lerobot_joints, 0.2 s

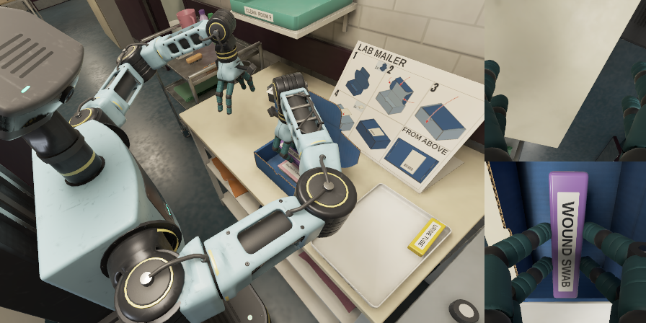R joints 85 11 -81 76 83 -96 64, 505 -2 108, 0 0 -100, 100 0 0, 22, tips 19 -18 131, 19 21 131, -19 20 131, -19 -19 130. L joints 98 51 -81 98 -82 105 -111, 480 229 212, -1 0 -100, -94 -35 1, 112, tips 19 66 131, 19 -66 131, -19 -66 131, -19 66 131. Torso joints 635. Base. Camera 162 -411 673, 27 63 -73, 81 -56 -17
{"right_j1.pos": 84.7, "right_j2.pos": 11.1, "right_j3.pos": -81.5, "right_j4.pos": 75.6, "right_j5.pos": 83.0, "right_j6.pos": -96.0, "right_j7.pos": 63.6, "right_grip.pos": 20, "right_thumb_x.pos": 18.6, "right_thumb_y.pos": -17.5, "right_thumb_z.pos": 130.8, "right_index_x.pos": 18.6, "right_index_y.pos": 21.1, "right_index_z.pos": 131.2, "right_middle_x.pos": -18.6, "right_middle_y.pos": 20.2, "right_middle_z.pos": 130.9, "right_ring_x.pos": -18.6, "right_ring_y.pos": -18.7, "right_ring_z.pos": 130.5, "left_j1.pos": 98.2, "left_j2.pos": 50.6, "left_j3.pos": -80.9, "left_j4.pos": 98.1, "left_j5.pos": -82.2, "left_j6.pos": 104.5, "left_j7.pos": -111.0, "left_grip.pos": 100, "left_thumb_x.pos": 18.6, "left_thumb_y.pos": 66.1, "left_thumb_z.pos": 131.0, "left_index_x.pos": 18.6, "left_index_y.pos": -66.1, "left_index_z.pos": 131.0, "left_middle_x.pos": -18.6, "left_middle_y.pos": -66.1, "left_middle_z.pos": 131.0, "left_ring_x.pos": -18.6, "left_ring_y.pos": 66.1, "left_ring_z.pos": 131.0, "t1.pos": 634.7, "forward.pos": 0.0, "left.pos": 0.0, "turn_left.pos": 0.0}

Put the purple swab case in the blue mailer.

{"right_j1.pos": 82.1, "right_j2.pos": 11.1, "right_j3.pos": -84.0, "right_j4.pos": 74.8, "right_j5.pos": 81.3, "right_j6.pos": -92.3, "right_j7.pos": 62.9, "right_grip.pos": 7, "right_thumb_x.pos": 18.6, "right_thumb_y.pos": -6.5, "right_thumb_z.pos": 126.8, "right_index_x.pos": 18.6, "right_index_y.pos": 3.0, "right_index_z.pos": 125.1, "right_middle_x.pos": -18.6, "right_middle_y.pos": 3.9, "right_middle_z.pos": 125.2, "right_ring_x.pos": -18.6, "right_ring_y.pos": -3.3, "right_ring_z.pos": 125.0, "left_j1.pos": 98.2, "left_j2.pos": 50.6, "left_j3.pos": -81.0, "left_j4.pos": 98.0, "left_j5.pos": -82.3, "left_j6.pos": 104.5, "left_j7.pos": -111.0, "left_grip.pos": 100, "left_thumb_x.pos": 18.6, "left_thumb_y.pos": 66.1, "left_thumb_z.pos": 131.0, "left_index_x.pos": 18.6, "left_index_y.pos": -66.1, "left_index_z.pos": 131.0, "left_middle_x.pos": -18.6, "left_middle_y.pos": -66.1, "left_middle_z.pos": 131.0, "left_ring_x.pos": -18.6, "left_ring_y.pos": 66.1, "left_ring_z.pos": 131.0, "t1.pos": 635.0, "forward.pos": 0.0, "left.pos": 0.1, "turn_left.pos": 0.0}
